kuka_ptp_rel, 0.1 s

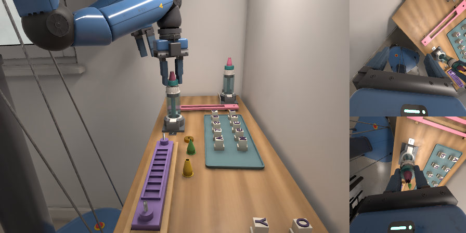R joints -22 -1 107 0 -106 112, 404 -86 157, 0 0 -100, 100 0 0, 36. L joints -6 -8 126 3 -107 -162, 401 171 218, 18 -6 -98, 18 -98 10, 94. Torso joints 845. Base. Camera 170 -747 312, 31 88 -37, 93 -35 -5

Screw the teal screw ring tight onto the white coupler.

R: PTP_REL {A1 -0.03, A2 0.00, A3 -0.01, A4 0.01, A5 0.03, A6 11.19}
R: GRIP(31.0)
